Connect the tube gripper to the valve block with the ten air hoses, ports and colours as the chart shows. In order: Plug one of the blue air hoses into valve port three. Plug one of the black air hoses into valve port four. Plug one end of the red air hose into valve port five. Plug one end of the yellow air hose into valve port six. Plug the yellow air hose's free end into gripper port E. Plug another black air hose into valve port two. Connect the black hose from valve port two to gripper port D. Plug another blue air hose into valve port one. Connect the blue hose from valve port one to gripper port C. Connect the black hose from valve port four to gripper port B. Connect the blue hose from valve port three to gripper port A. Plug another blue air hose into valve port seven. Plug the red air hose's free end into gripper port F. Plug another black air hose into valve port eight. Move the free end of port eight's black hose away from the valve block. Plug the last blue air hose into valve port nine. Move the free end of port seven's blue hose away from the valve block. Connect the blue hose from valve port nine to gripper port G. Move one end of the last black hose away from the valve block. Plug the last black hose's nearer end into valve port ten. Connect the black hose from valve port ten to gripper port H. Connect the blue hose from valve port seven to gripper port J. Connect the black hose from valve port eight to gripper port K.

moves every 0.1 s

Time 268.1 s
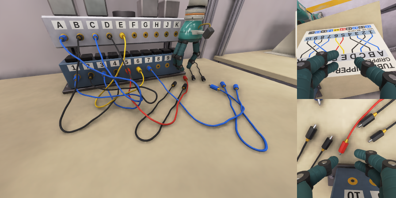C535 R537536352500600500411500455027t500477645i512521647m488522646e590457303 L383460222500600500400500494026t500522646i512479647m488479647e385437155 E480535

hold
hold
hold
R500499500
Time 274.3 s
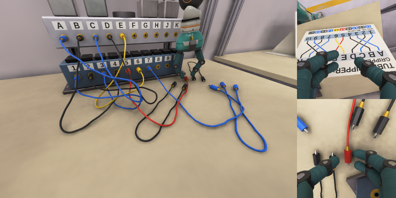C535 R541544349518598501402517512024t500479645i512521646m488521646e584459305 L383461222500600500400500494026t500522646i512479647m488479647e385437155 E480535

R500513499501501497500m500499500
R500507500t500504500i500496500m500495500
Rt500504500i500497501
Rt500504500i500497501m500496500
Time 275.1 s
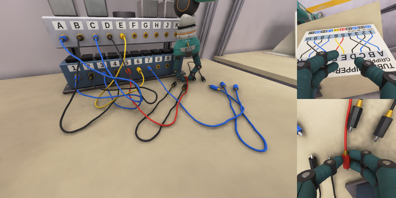C535 R540546349520598501403519513010t500486646i512513646m488513647e582460305 L383461222500600500400500494026t500522646i512479647m488479647e385437155 E480535

Rt500502499i500501500m500500499
hold
Rm500499500
hold
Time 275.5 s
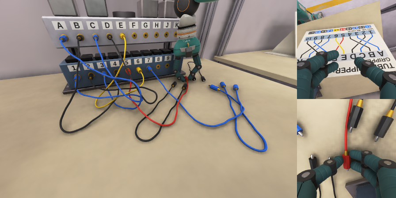C535 R540547349520598501403520513010t500486645i512513645m488514646e582460305 L383461222500600500400500494026t500522646i512479647m488479647e385437155 E480535

hold
hold
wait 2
R503504499500500504500
R506508499501499514500
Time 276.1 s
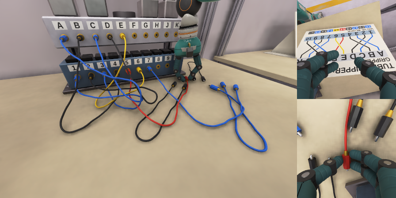C535 R540547349515599502402514513010t500486645i512513645m488513646e584460305 L383461222500600500400500494026t500522646i512479647m488479647e385437155 E480535

R508510499502499518500
R507509499501500511500
R504508499500500503500
hold
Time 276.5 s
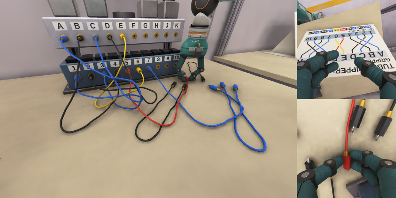C535 R541547349501600504401500513010t500487645i512514645m488514646e593460302 L383461222500600500400500494026t500522646i512479647m488479647e385437155 E480535

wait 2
R502507499
R502505499t500505498i500495499m500495498
Rt500510497i500492498m500491497
Rt500510496i500491498m500490497
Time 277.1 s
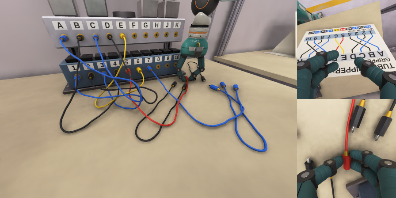C535 R541547349501600504401500513009t500487645i512514645m488514646e594460302 L383461222500600500400500494026t500522646i512479647m488479647e385437155 E480535

Rt500511496
Rt500511495i500490497m500490496
hold
Rt500513494i500489496m500489495
R500500500500500500500
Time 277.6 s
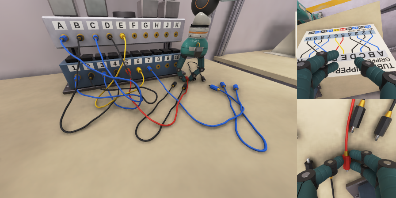C535 R541547349501600504401500513008t500487645i512513645m488513646e594460302 L383461222500600500400500494026t500522646i512479647m488479647e385437155 E480535

Rt500514494i500488496m500488496
Rt500515493i500488495m500488495
hold
Rt500514494i500489496m500489496
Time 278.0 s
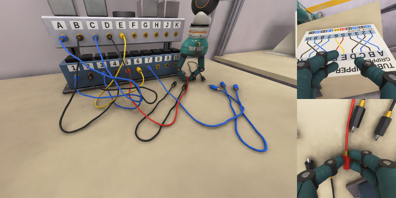C535 R541547349501600504401500513008t500487645i512513646m488513646e594460302 L383460222500600500400500494026t500522646i512479647m488479647e385437155 E480535

Rt500506498i500495499m500495499
Rt500499500i500501500m500501500
R500501500t500498500i500502500m500502500
Rt500497500i500503500m500503500
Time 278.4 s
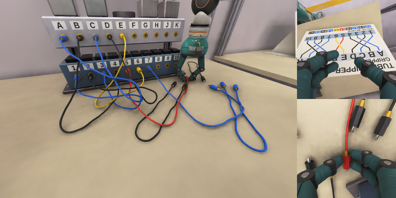C535 R541547349501600504401500513012t500485645i512514646m488514646e594460302 L383460222500600500400500494026t500522646i512479647m488479647e385437155 E480535

hold
hold
hold
hold
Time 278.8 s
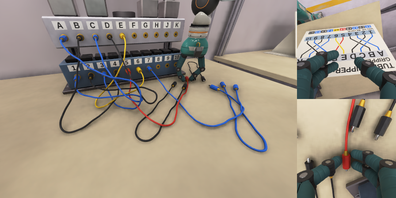C535 R541547349501600504401500513015t500484645i512516646m488516646e594460302 L383461222500600500400500494026t500522646i512479647m488479647e385437155 E480535

Ri500502500
Rt500499500i500503500m500501500
R501498501499500500500
R502495501i500503500
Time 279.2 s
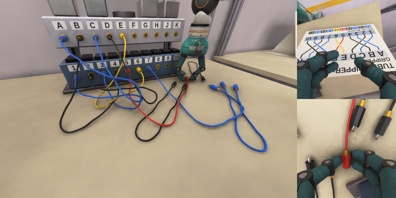C535 R541546349500600503401500513018t500483645i512518646m488517646e594460302 L383461222500600500400500494026t500522646i512479647m488479647e385437155 E480535

R502487503498500500500t500496500m500503500
R501480504497500500500
R500480505t500496500i500502501m500504500
R500486503499500500500
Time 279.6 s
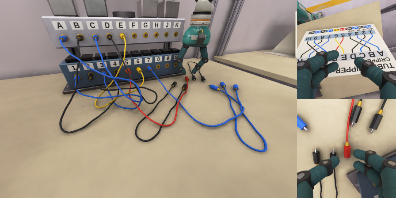C535 R542539351500600501401500513024t500479645i512520646m488520646e594458301 L383461222500600500400500494026t500522646i512479647m488479647e385437155 E480535

R500492502t500498500
R500497501499500500500i500501500
hold
hold
hold
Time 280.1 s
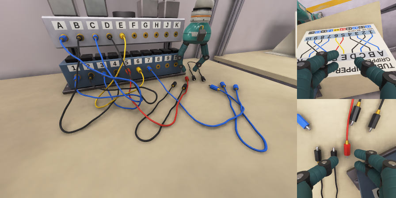C535 R542537351500600499401500513027t500477645i512521647m488521646e593457301 L383461222500600500400500494026t500522646i512479647m488479647e385437155 E480535

R499505498500501497500
R498509497501501492500
R497515495501502488500t500502500i500498500m500498500
R496519494501503486500i500497500m500497500
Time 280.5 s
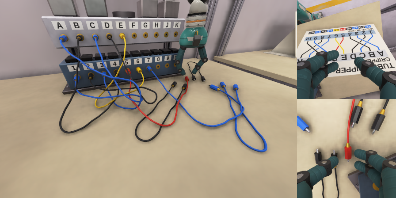C535 R541541350511599500402511515026t500478645i512521647m488521646e589458303 L383461222500600500400500494026t500522646i512479647m488479647e385437155 E480535

R497519496500502490500i500498500m500498500e479506507
R499515499t500501500i500498500
R500508500500500499500t500504500i500495500m500495500
hold
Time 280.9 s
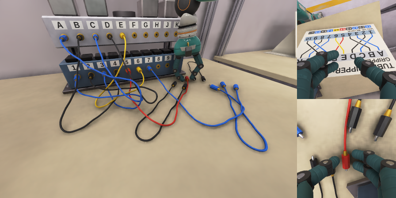C535 R540546349520598500403519517020t500480645i512516646m488517646e583460305 L383460222500600500400500494026t500522646i512479647m488479647e385437155 E480535

Rt500504500i500497501
Rt500504500i500497501m500496500
Rt500504500i500497501m500496500
Rt500502501i500497501
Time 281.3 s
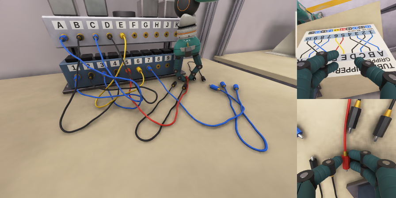C535 R540546349520598500403519517010t500484645i512511646m488512646e583460305 L383461222500600500400500494026t500522646i512479647m488479647e385437155 E480535

Rt500501499i500501500m500501500
Rt500502499m500501500
hold
hold
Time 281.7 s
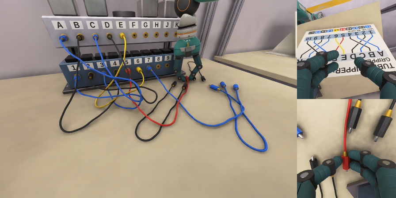C535 R540546349520598500403519517010t500485645i512512645m488513646e583460305 L383460222500600500400500494026t500522646i512479647m488479647e385437155 E480535

hold
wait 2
R502504500500500502500
R505507499502500511500
R508510498503499519500
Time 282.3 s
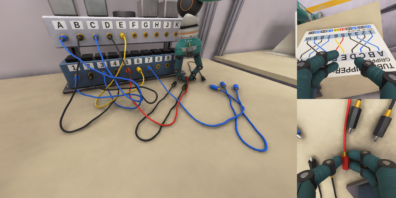C535 R541547349513599502402512517010t500484645i512511645m488512645e587460304 L383461222500600500400500494026t500522646i512479647m488479647e385437155 E480535

R507510499502499514500
hold
hold
hold
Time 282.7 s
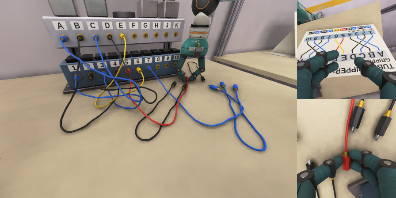C535 R541547349501600504401500516010t500486644i512513645m488513646e594460302 L383461222500600500400500494026t500522646i512479647m488479647e385437155 E480535

hold
hold
R502508499t500505499i500496500m500496499
R502506499t500511496i500491498m500491497
